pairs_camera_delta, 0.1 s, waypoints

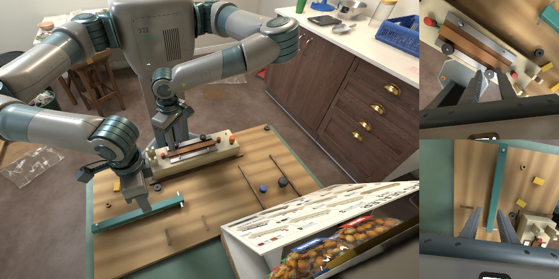R -183 173 597, 0 68 73, -36 -69 63, 40. L -128 15 791, 0 68 73, -47 65 -60, 35. Base. Camera 688, 0 -68 -73

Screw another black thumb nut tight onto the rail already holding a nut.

R: position x=+0 y=+0 z=+0 rotation rx=-0.2 ry=+0.6 rz=+0.7 | L: position x=+0 y=+0 z=-1 rotation rx=+0.1 ry=-22.7 rz=-24.6 | base forward=+0 left=+0 turn_left=+0.0
